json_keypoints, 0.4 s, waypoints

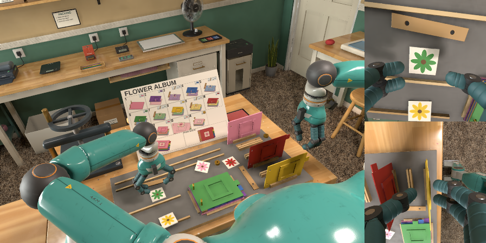R 318 -275 1064, 1 1 -100, -100 1 -1, 22, tips 0 -20 146, 12 19 146, -12 19 146. L 454 200 938, 0 1 -100, 5 -100 -1, 52, tips 0 35 132, 12 -34 133, -12 -34 133. Base. Camera -157 262 1638, 78 -23 -59, -35 -93 -10
{"right": {"points": [316.8, -275.5, 1183.8, 339.3, -274.9, 1064.1, 297.3, -274.5, 1063.6], "thumb": [0.0, -20.3, 145.7], "index": [11.5, 18.9, 146.1], "middle": [-11.5, 18.6, 146.3]}, "left": {"points": [454.2, 199.3, 1058.4, 455.8, 164.6, 938.1, 452.6, 236.1, 938.7], "thumb": [0.0, 34.8, 131.5], "index": [11.5, -34.0, 132.9], "middle": [-11.5, -33.8, 132.7]}, "base": [0.0, 0.0, 0.000]}

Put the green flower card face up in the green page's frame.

{"right": {"points": [316.6, -275.6, 1183.9, 339.0, -275.0, 1064.2, 297.1, -274.6, 1063.7], "thumb": [0.0, -20.3, 145.8], "index": [11.5, 19.0, 146.0], "middle": [-11.5, 18.4, 146.3]}, "left": {"points": [456.3, 203.8, 1057.4, 456.4, 169.1, 937.1, 456.3, 240.7, 937.7], "thumb": [0.0, 35.2, 131.1], "index": [11.5, -33.7, 132.1], "middle": [-11.5, -33.9, 132.6]}, "base": [-0.1, 0.2, 0.000]}
